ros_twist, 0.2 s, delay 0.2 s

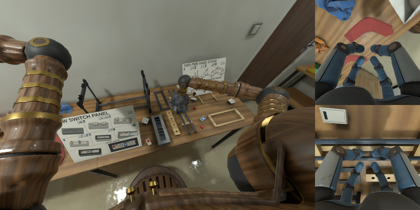R 578 -298 831, 0 0 -100, -73 68 0, 37, tips 0 -29 178, 28 0 178, 0 28 179, -29 0 179. L 512 660 1149, 0 0 -100, 0 -100 0, 30, tips 0 25 179, 25 0 179, 0 -25 179, -25 0 179. Base. Head -13 51. Camera 111 -18 1535, 60 -14 -78, -23 -97 0

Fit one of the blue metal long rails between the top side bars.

right_twist: {linear: {x: 0.000, y: -0.001, z: -0.003}, angular: {x: 0.00, y: 0.00, z: 0.00}}
right_gripper: {position: 0.037}
right_thumb: {thumb_x: 0.000, thumb_y: 0.000, thumb_z: 0.000}
right_index: {index_x: 0.000, index_y: 0.000, index_z: 0.000}
right_middle: {middle_x: 0.000, middle_y: 0.000, middle_z: 0.000}
right_ring: {ring_x: 0.010, ring_y: 0.000, ring_z: -0.003}
left_twist: {linear: {x: 0.000, y: 0.000, z: 0.000}, angular: {x: 0.00, y: 0.00, z: 0.00}}
left_gripper: {position: 0.030}
left_thumb: {thumb_x: 0.000, thumb_y: 0.000, thumb_z: 0.000}
left_index: {index_x: 0.000, index_y: 0.000, index_z: 0.000}
left_middle: {middle_x: 0.000, middle_y: 0.000, middle_z: 0.000}
left_ring: {ring_x: 0.000, ring_y: 0.000, ring_z: 0.000}
cmd_vel: {linear: {x: 0.000, y: 0.000}, angular: {z: 0.00}}
head: {pan: 0.00, tilt: 0.00}
